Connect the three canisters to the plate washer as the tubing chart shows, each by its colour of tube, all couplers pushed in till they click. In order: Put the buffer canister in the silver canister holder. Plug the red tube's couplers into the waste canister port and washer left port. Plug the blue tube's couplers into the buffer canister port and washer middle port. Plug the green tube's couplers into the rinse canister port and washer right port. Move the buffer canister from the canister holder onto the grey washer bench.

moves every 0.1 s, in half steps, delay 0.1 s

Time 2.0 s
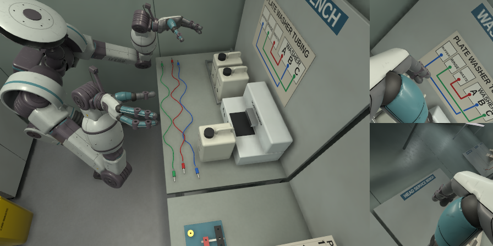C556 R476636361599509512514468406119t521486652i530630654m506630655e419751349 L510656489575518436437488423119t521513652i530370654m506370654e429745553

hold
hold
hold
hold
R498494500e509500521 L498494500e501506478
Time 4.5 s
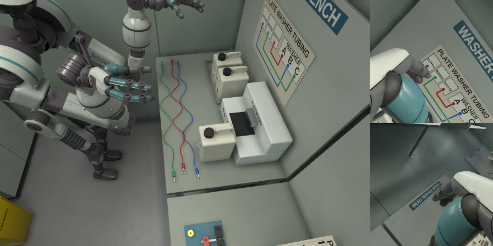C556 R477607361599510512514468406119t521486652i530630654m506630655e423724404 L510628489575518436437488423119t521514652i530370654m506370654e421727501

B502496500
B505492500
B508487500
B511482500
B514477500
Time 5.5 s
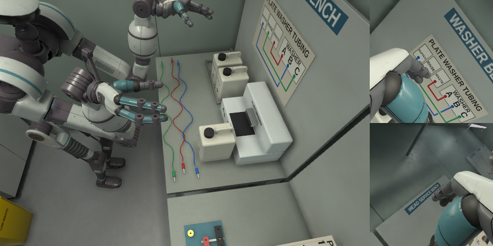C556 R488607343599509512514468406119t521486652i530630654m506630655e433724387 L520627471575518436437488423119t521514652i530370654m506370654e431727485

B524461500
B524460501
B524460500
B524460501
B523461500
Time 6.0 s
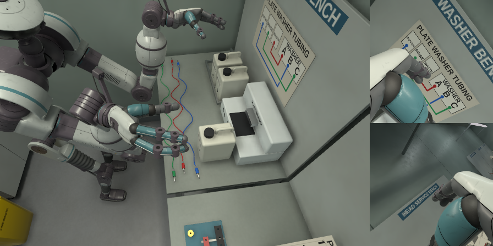C556 R500607323599510512514468406119t521486652i530630654m506630655e445724367 L532627450575518436437488423119t521514652i530370654m506370654e442727465

B522463501
B521465500
B519467500
B517471500
B515475500
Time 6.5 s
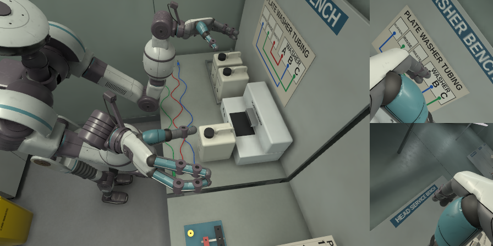C556 R510607305599510512514468406119t521486652i530630654m506630655e456724349 L543627432575518436437488423119t521514652i530370654m506370654e453727446

B513479500
B510483500
B507488501
B504492500
hold
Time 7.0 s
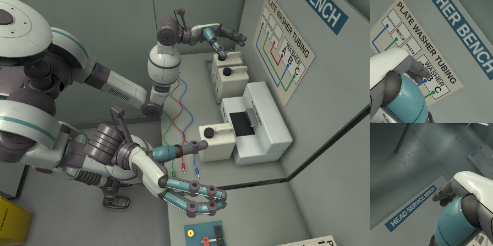C556 R516607296599509512515468406119t521486652i530630654m506630655e462724339 L548627423575518436438488423119t521514652i530370654m506370654e459727436

hold
hold
hold
hold
hold
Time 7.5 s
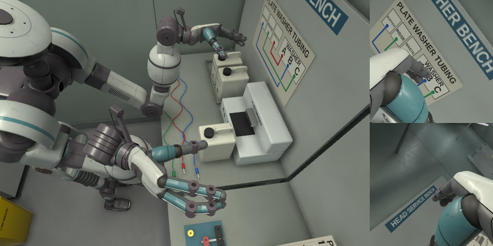C556 R515607296599509512514468406119t521486652i530630654m506630655e462724338 L548627423575518436437488423119t521514652i530370654m506370654e460727435

hold
hold
hold
E504502
E523511
E548523
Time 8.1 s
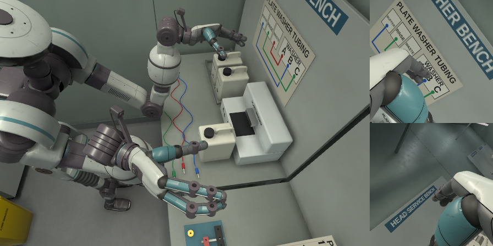C556 R516607296599509512514468406119t521486652i530630654m506630655e462724338 L548627423575518436437488423119t521514652i530370654m506370654e460727435

E568532
E567532
hold
hold
hold
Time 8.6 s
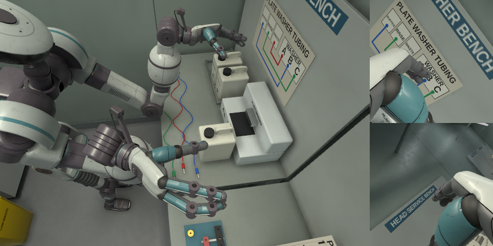C556 R516607295599509512514468406119t521486652i530630654m506630655e462724338 L548627423575518436437488423119t521514652i530370654m506370654e460727435

hold
hold
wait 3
Ri498500500m500488500
Ri495500500m500458491
Ri493500499m501434464
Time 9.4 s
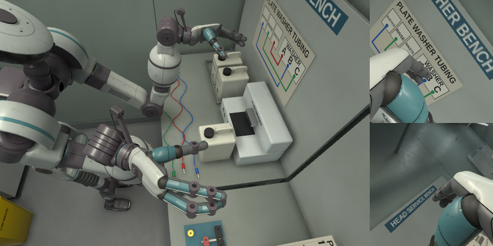C556 R516607295599509512514468406118t521486652i529630654m506621654e462724338 L548627423575518436437488423119t521514652i530370654m506370654e460727435

Ri494500499m503444446
Rm501472457
Rm501492481
Rm501497491
Rm500500494
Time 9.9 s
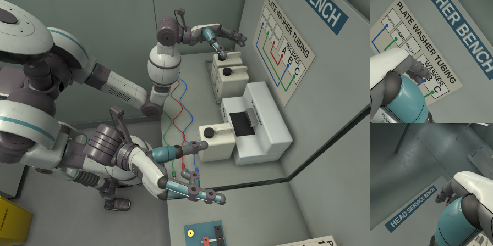C556 R516607295599509512514468406085t521486652i522629653m508554599e462724338 L548627423575518436437488423119t521514652i530370654m506370654e460727435

hold
hold
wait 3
R511512504495498507500t500501500i500493502e493508463 L495512502508516495500t500499500i500501500m500501500e487516566
R523526507490496515500t500504501i500489502e485518423 L488526504520530488500t500496501i500504501m500505500e468528636
R529540513485496522500t500507501i500487501e472524395 L481540510527538480500t500493501i500507501m500508500e443544662
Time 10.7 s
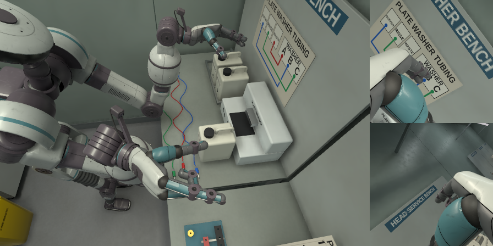C556 R516607296599511512515467407084t522487652i522627653m508555593e461724336 L548628422573518434435491425119t521513652i530371654m506370654e459727439

R529542520483494521500t500509501i500488500e466520384 L476544508528538472500t500491501i500509501m500510500e425550632
R524554520480492524500t500510500i500490500e454522377 L470552499532532463500t500490500i500510500m500510500
R522570519476488527500t500510500i500490500e452524402 L466560489538524453500t500490500i500510500m500510500
R518580524475486531500t500510500i500490494e456524436 L460564482542512448500t500490500i500510500m500510500
R517586533475486531500t499511500i501490488e458526458 L459570480542500448500t500489500i500510500m500511500
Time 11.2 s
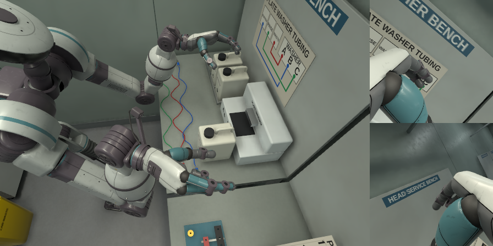C556 R523621300594532513527457414060t522501653i522607654m508555593e452730309 L542640422558523422419528448093t522499653i530386655m506385654e440740470

R511582539473486530500t500510498i502491484 L456566474543488450500t500489500i500510500m500511500
R508586535473486530500t501510491i503492487 L456566465545478455500t500489500i500510500m500511500
R505586532475484531500t502511484i502491493 L455562457550470466500t500490500i500510500m500510500
R501586530478484530500t502509483i501491498 L457556451553464475500t500491500i500511500m500510500
R498586532476484529500t501508489i501495500 L462548453555462485500t500491500i500505500m500505500e452532447
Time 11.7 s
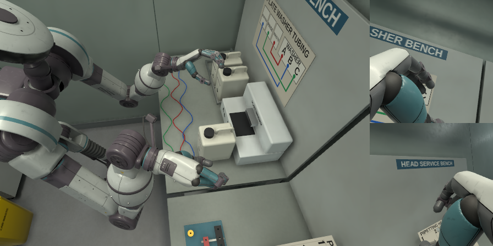C556 R525644309580559513549449430033t523519644i525590635m508555593e442736300 L531657416576526440445574461060t522482653i530402655m506402655e414755472

R498588533476484529500t500509495i500495500 L466546455557464492500t500498500i500505500m500505500e471518465
R495586535476484529500t500509499i500496500 L471540459561468498500t500498500e491504490
R491586535476484527500t500507500 L477538459562474501500i500503500m500501500e507496509
R487586534476484527500t500502500 L485530462566480500500t500492499i500506499m500502500e524484531
R485588533476482527500t500501500i500499500 L489530461568484503500t500498500i500500499m500501500e535478542
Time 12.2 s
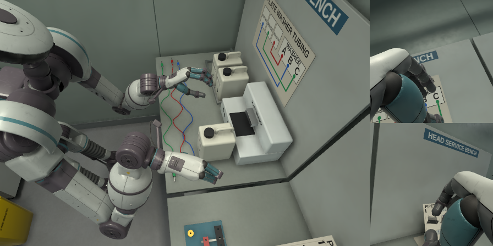C556 R523667317562578507570450448015t524532633i526582635m508555593e432740293 L524668407591538483460591491045t522476653i530411655m506410654e407759464

R481584531476482527500t500502500 L492522465567488505500i500498500e553468546
R479586531477482525500t500500499i500498499m500500499 L494518466566490507500e568460546
R477586532479482526500t501503499i501496499m500500497 L500514466567496509500e581450546
R475584531479482526500t500499500i500499500m500499500 L507510466568502514500e590440546
R473584530479482526500t500502500i500499500m500499500 L511510466565502521500e600434524
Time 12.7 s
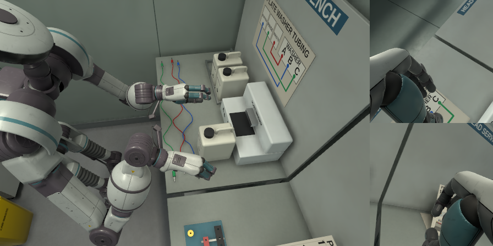C556 R517690325542591497586459470012t524534633i526579635m508555592e423743286 L522674399590540517456581540042t522473653i530411655m506411654e420751474

R471586530480480524500t500501501i500502501m500500501 L513516460560498528500e608434488
R470586527480480524500t500501500 L517520457551494539500
R469586524480480524500e473500476 L517524457542494553500
R471584525480482524500e476500480 L515524463532504560500
R471580525482482523500e476500484 L516524470525518561500e578440449
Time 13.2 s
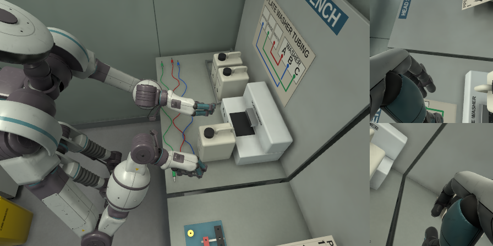C556 R509712332524596484596475492011t524536633i526580636m508554593e415744281 L525680391577548542439538569042t522473653i530411655m506411654e446736469

R473568526486484520500 L519524479518532559500e559444482
R474558522487486516500 L521526485511542554500e540458496
R481546516490488513500 L523530485501550548500
R485538511493490512500 L525534484493556540500
R488532508494492510500 L527536487487554529500
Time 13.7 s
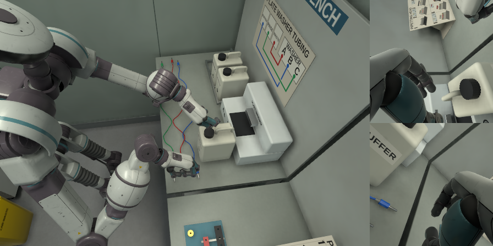C556 R502729336511596473599490507011t524536633i526580636m508554593e410744278 L529688385559573534454497588042t522473653i530411655m506411654e459724464

R489526506495494507500 L527534491485548518500
R492518505496496505500 L519526495486532508500
L510514497492514503500
hold
hold
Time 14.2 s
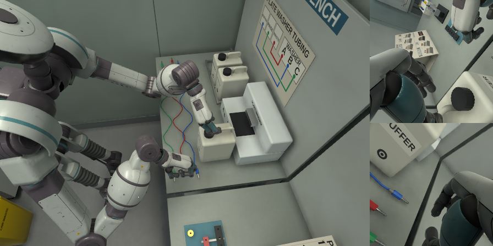C556 R499734338507595469599497512011t524536633i526580636m508554593e409745277 L533695382554584508486499599042t522473653i530411655m506411654e457726467

hold
L517520505
L535540509
L545558511
L541558510e480520503
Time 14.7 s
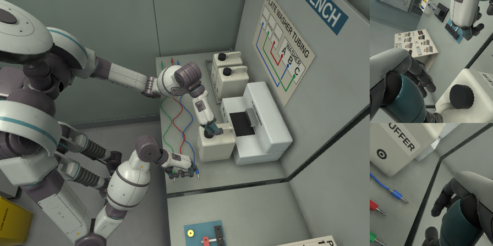C556 R499734338507595470599497512011t524536633i526580636m508554593e409745277 L537699382554584508486500599042t522473653i530411655m506411654e456727468

L532552506
L522538504
L514526501
L510520502
L506514502
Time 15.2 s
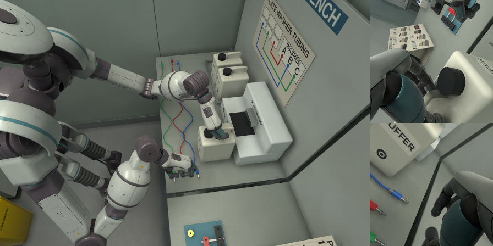C556 R499734338507595470599497512011t524536633i526580636m508554593e409745277 L544710384554584507486500599042t522473653i530411655m506411654e452730468

hold
hold
hold
L506512502i501499501
Lt500496500i501502500m500503500
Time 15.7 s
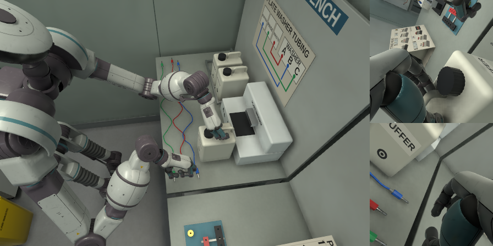C556 R499734338507595470599497512011t524536633i526580636m508554593e409745277 L544710384554584506486502599042t522473653i529411654m506411654e452731468

Lt500495500i501504500m500505500
Lt500495500m500505500
Lt500496500m500505500
Lt500496500i501504500m500505500
Lt500496500m500505500
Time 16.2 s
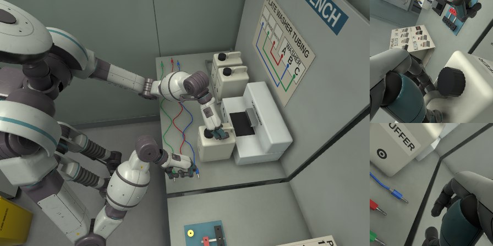C556 R499734338507595470599497512011t524536633i526580636m508554593e409745277 L544710383554584506487502599031t522467653i529413654m506418654e452731468

Lt499496500i501504500m500505500
Lt499496500i501505500m500505500
Lt500496500m500505500
Lt500496500i501506500m500505500
Lt500496500m500505500
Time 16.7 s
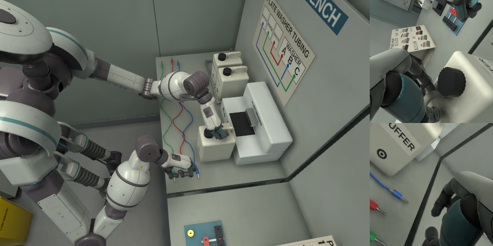C556 R499734338507595470599497512011t524536633i526580636m508554593e409745277 L544710383554584506487502599021t521461653i529414655m506426655e452731468

Lt500496500i501507500m500501500
Lt500496500i501508499
L506514507504500501500t500496500i501508499
Lt500496500i501509499
Lt500496500
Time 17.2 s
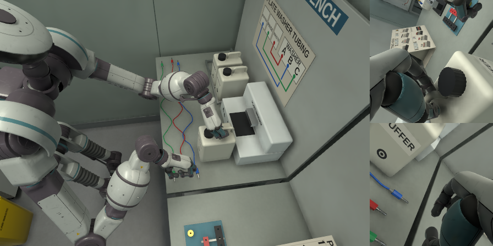C556 R499734338507595470599497512011t524536633i526580636m508554593e409745277 L544710383554584505487502599012t522455653i529417655m506427655e452731468

Lt500496500i501508499
Lt500496500i501509499
Lt500501499
Lt500501499i501509499
Li501509499
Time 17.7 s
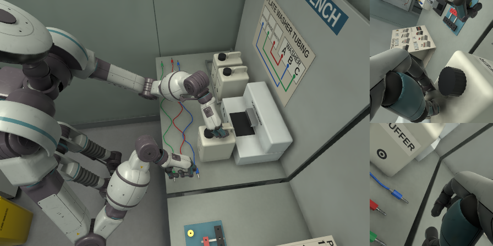C556 R499734338507595470599496512011t524536633i526580636m508554593e409745277 L545710383554584505487502599009t522453653i529421656m506427655e452731468

Lt500501500i501510499
Li500510498
Lt499501500i500511498
Lt500497499i500508498m500503499
Lt501486496i500512496m500506498
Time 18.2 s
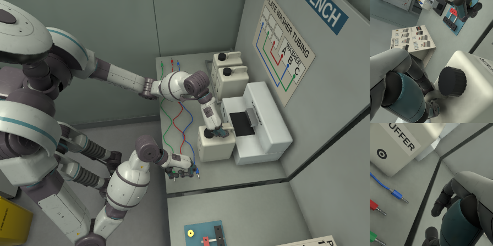C556 R499734338507595470599497512011t524536633i526580636m508554593e409745277 L545710383554584505487502599006t522454653i529429656m506427655e452731468

Lt503477491i500518493m500509496
Lt503476490i500517492m501510495
L501510503i500513494m501512495
L497506501
L491498501t503478491m500511495
L482488502
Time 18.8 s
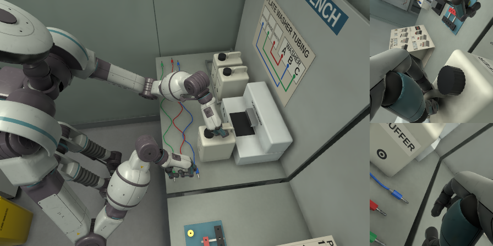C556 R499734338507595470599497512011t524536633i526580636m508554593e409745277 L545710384554584506487501599000t522449651i529435653m506428655e452731469

L474476507
L466464515
L464454527
L462448541i500515494
L460432559
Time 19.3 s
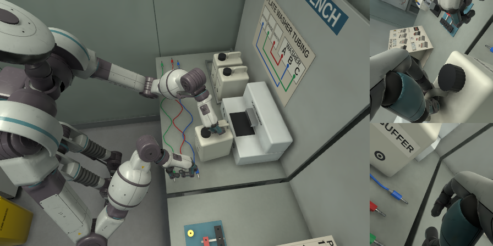C556 R500734338507595470599497512011t524536633i526580636m508554593e409745277 L540708387553584507487500599000t524449652i529434653m506429654e451731471

L460436575m501508496e490492548
L463448589
L469474602
L476480611502500501500
L479480614
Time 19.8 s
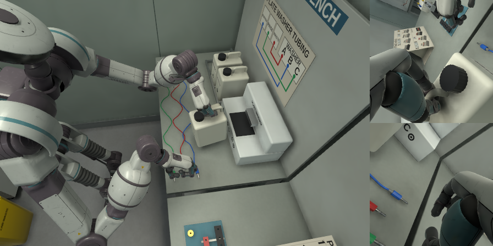C556 R500734338507595470599497512011t524536633i526580636m508554593e409745277 L532699406554584507487500599000t525449652i530434654m507429655e446729485

L479482614e453498572
L479482614
L478482612
L478480612
L477482613
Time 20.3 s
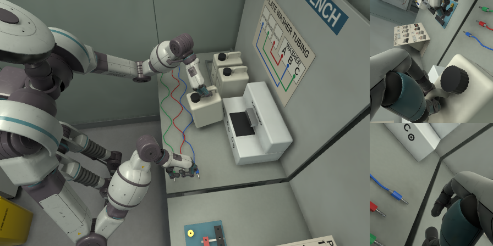C556 R500734338507595470599497512011t524536633i526580636m508554593e409745277 L529698435554584507487500599000t525450652i530434654m507430654e433728503

L477484613e449488559
L479484614e449490553
L480484612502500501500
L480482612
L478482612
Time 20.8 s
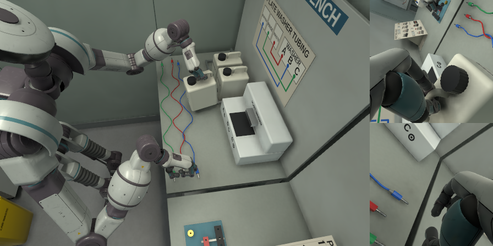C556 R500734338507595470599497512011t524536633i526580636m508554593e409745277 L525698464554584507487500599000t525450652i530434654m507430654e420725518

L476482611e454484540
L476482611e458484535
L476482611e463480535
L478482612504498501500
L478482612
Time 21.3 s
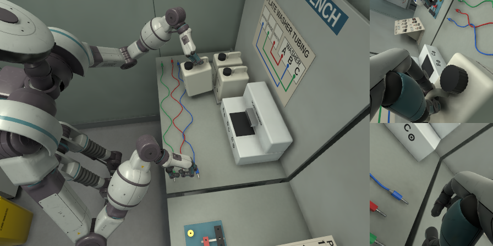C556 R500734338507595470599497512011t524536633i526580636m508554593e409745277 L521698493555584506487501599000t525450652i530434654m507429655e408722528

L478480612
L477480609
L477480609e482476525
L477480603
L480480591
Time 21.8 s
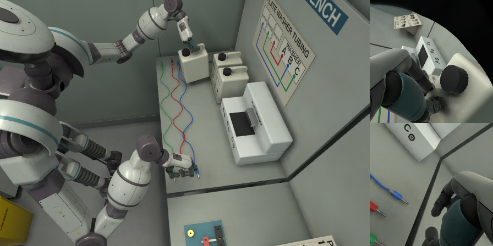C556 R500734338507595470599497512011t524536633i526580636m508554593e409745277 L517698522555584507487500599000t525450652i530434654m507429654e400716535

L483480577504500501500
L483480564
L486480548
L485480533
L488480519
